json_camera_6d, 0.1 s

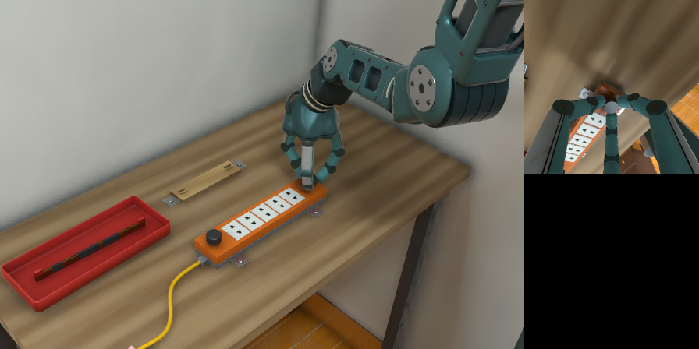R 86 2 1130, 3 83 55, 74 35 -57, 22, tips 0 -20 152, 16 9 152, -17 10 153. Base. Camera 733, 5 -79 -61
{"arm": {"position": [0.086, 0.002, 1.130], "rotation": [0.670, -0.429, 0.606, 0.742, 0.353, -0.570], "gripper": 0.022, "thumb": [0.000, -0.020, 0.152], "index": [0.016, 0.009, 0.152], "middle": [-0.017, 0.010, 0.153]}, "base": [0.000, 0.000, 0.000]}

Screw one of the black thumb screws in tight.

{"arm": {"position": [0.086, 0.002, 1.129], "rotation": [0.255, -0.577, 0.776, 0.966, 0.108, -0.237], "gripper": 0.026, "thumb": [0.000, -0.021, 0.152], "index": [0.018, 0.010, 0.152], "middle": [-0.018, 0.011, 0.152]}, "base": [0.000, 0.000, 0.000]}
